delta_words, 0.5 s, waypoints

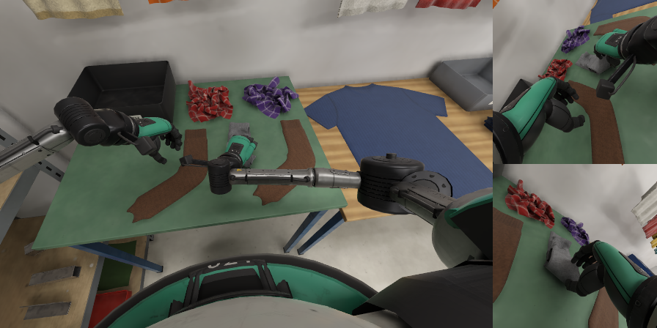R -22 515 391, 11 93 36, 26 -38 89, 37, tips 15 21 124, 21 73 125, 4 73 125, -13 75 122, -28 77 109. L -205 420 324, -1 100 1, -44 0 -90, 36, tips 15 -21 124, 21 -72 125, 4 -72 126, -13 -73 121, -27 -75 109. Base. Head -9 54. Camera 1425, 0 82 57, 100 0 0

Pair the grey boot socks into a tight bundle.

R right 1 down 24 tipaway 0 open 3t500497500i500501500m500500500r500500500l500500500 L right 0 open 1t500499500i500500500m500500500r499499501l500500500 B500500500
